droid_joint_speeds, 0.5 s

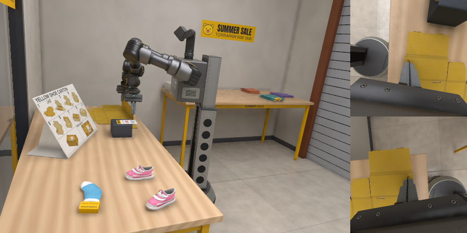R joints 114 13 -131 113 -68 4 71, 494 -226 75, 11 -30 -95, -93 -37 1, 2. L joints 110 1 -121 117 -72 14 113, 409 134 74, -3 32 -95, 100 8 -1, 2. Torso joints 652. Base. Camera 420 1877 550, -16 -95 -27, -99 14 9

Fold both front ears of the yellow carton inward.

[-0.11, 0.18, 0.22, 0.03, 0.11, -0.39, -1.66, 1.00, 0.09, -0.05, -0.11, 0.05, 0.17, -0.47, -1.47, 1.00, -0.001, 0.000, 0.000, 0.000]
